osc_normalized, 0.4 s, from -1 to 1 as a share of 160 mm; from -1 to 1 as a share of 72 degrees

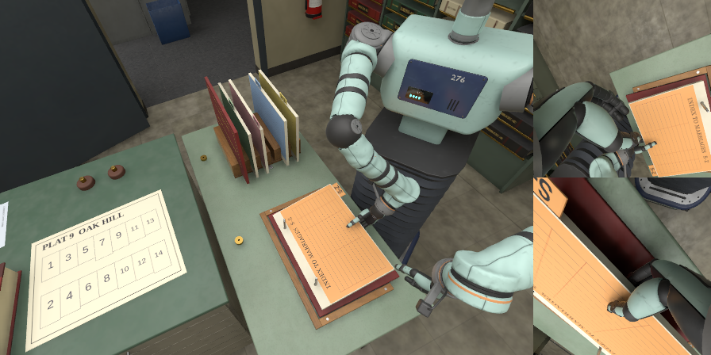R 383 -51 879, 85 -50 -17, -15 9 -99, 7, tips 13 30 105, 18 50 106, 3 50 106. L 546 126 1108, -20 -76 -62, 18 -65 74, 30, tips 12 -18 104, 17 -60 105, 3 -60 105. Base. Camera 860 62 1736, -45 -43 -78, -60 80 -9

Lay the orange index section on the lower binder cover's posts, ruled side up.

[-0.090, 0.055, -0.067, 0.087, 0.142, 0.005, 0.59, 0.001, -0.037, -0.001, -0.002, 0.047, 0.001, 0.000, 0.049, 0.001, -0.002, 0.001, 0.001, 0.000, 0.000, 0.000, 0.27, 0.000, 0.000, 0.000, 0.000, 0.000, 0.000, 0.000, 0.000, 0.000, 0.000, 0.000, 0.000]
